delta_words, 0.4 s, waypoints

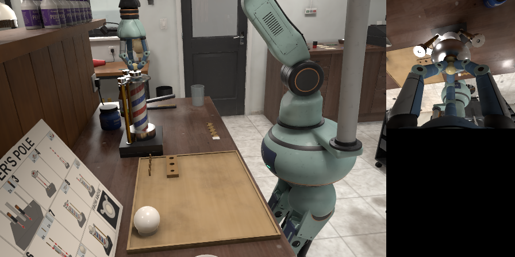R -206 186 1021, -1 100 0, 57 1 82, 16, tips 0 -15 146, 14 8 146, -14 8 146. Base. Camera 494, -1 39 92, 100 3 0

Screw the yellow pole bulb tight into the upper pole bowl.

R up 1 near 1 tipaway 0 close 3t500500499i500499500m500500500 B500500500
